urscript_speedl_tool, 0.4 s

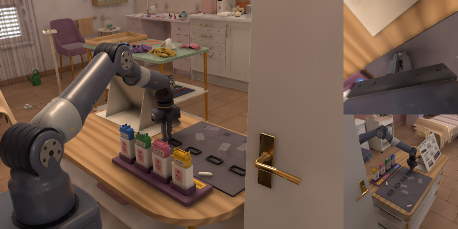R -50 621 1294, 0 100 0, 88 0 47, 12. Base. Camera 647, -2 38 93, 100 5 0

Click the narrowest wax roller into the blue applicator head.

speedl(in_tool([-0.037, -0.083, -0.139, 0.00, 0.00, -0.11]), a=5)
rq_move(255)
set_base([0.000, 0.000, 0.000])
